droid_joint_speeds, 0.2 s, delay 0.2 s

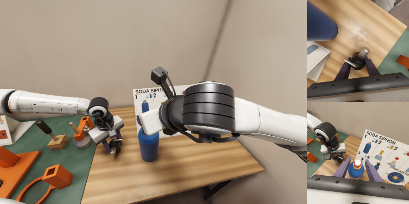R joints 82 12 -70 123 -127 87 58, 406 119 271, 50 52 -69, 72 -69 0, 58. L joints 104 64 -122 122 -95 71 -59, 369 291 48, 0 0 -100, -91 42 0, 49. Torso joints 318. Base. Camera 154 25 542, 77 22 -60, 28 -96 0

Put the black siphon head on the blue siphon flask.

[-0.56, 0.85, 0.14, 0.41, 0.31, -0.74, -1.13, 0.23, 0.44, 0.06, 0.05, 0.06, 0.36, 0.29, 1.51, 0.69, 0.001, 0.000, 0.000, 0.00]
